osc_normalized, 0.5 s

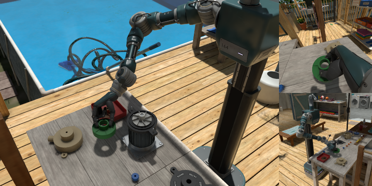R 615 -165 114, 34 59 -73, 87 -50 0, 23, tips 15 21 124, 15 72 125, 6 44 67, -10 40 60, -21 40 54. Base. Camera 908 528 856, -44 -65 -62, -82 57 0

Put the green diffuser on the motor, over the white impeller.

[-0.321, 0.216, 0.586, -0.001, -0.002, 0.189, 0.84, 0.000, 0.000, 0.000, 0.000, 0.000, 0.000, 0.000, 0.000, -0.021, 0.001, 0.007, -0.016, -0.004, 0.003, -0.014, 0.000, 0.000, 0.000]
